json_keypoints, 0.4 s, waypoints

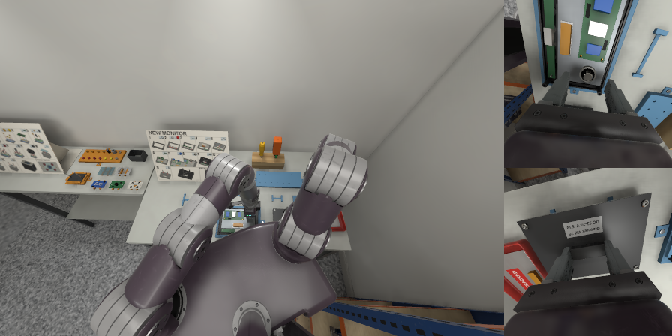R 164 -327 47, 0 1 -100, 44 90 0, 59. L 284 -148 69, 0 0 -100, 90 -44 0, 66. Base. Camera 5 -32 928, 50 -23 -84, -41 -91 0
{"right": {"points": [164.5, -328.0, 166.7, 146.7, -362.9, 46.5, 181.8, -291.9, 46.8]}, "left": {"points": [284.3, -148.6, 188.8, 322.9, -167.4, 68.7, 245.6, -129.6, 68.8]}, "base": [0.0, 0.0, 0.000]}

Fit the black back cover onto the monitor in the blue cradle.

{"right": {"points": [164.3, -328.1, 167.8, 148.7, -358.6, 47.7, 179.4, -296.5, 47.9]}, "left": {"points": [289.1, -143.4, 190.4, 328.3, -160.6, 70.3, 249.7, -125.5, 70.6]}, "base": [0.2, 0.0, 0.000]}
